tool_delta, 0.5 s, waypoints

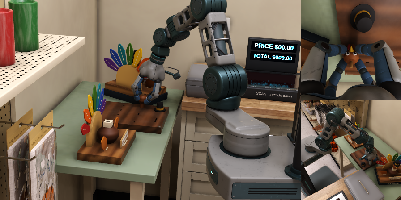R -2 655 1898, -29 96 5, -78 -21 -59, 33, tips 0 -26 157, 27 0 157, 0 27 157, -25 0 158. Camera 721, 1 33 94, 100 -4 0

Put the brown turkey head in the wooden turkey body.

R503515475500500500482t500516493i478500489m500476488r522500488
